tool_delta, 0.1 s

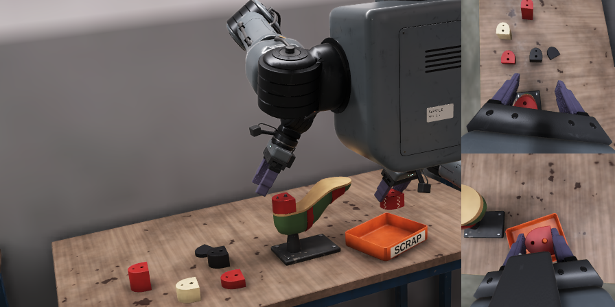R 375 621 1504, -28 82 50, 88 1 48, 53. L 25 554 1475, -53 84 -5, -8 0 100, 73. Base. Camera 1524, -3 30 95, 100 10 0

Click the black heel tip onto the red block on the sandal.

R500500500500500500491 L520511536490501515500 B500500500
